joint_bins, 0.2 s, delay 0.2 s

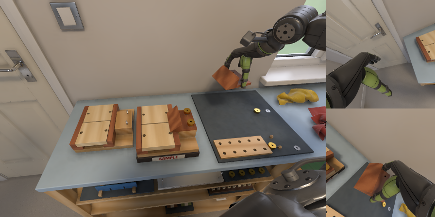R joints 24 114 -20 109 98 -54 25, 406 -489 227, 0 -1 -100, 98 -19 0, 95, tips 15 -8 124, 24 102 125, 6 102 125, -10 43 56, -22 42 51. L joints 109 65 -73 102 83 -92 35, 479 329 318, 0 0 -100, -100 0 0, 96, tips 15 12 123, 21 -106 124, 4 -106 125, -13 -107 122, -28 -104 102. Torso joints 344. Base. Camera 95 -38 518, 65 -33 -69, -45 -89 0

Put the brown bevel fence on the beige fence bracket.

125 122 135 124 132 124 113 213 128 128 128 128 128 128 128 128 128 128 128 128 128 128 128 128 128 128 128 128 128 128 255 128 128 128 128 128 128 128 128 128 128 128 128 128 128 128 128 128 128 128
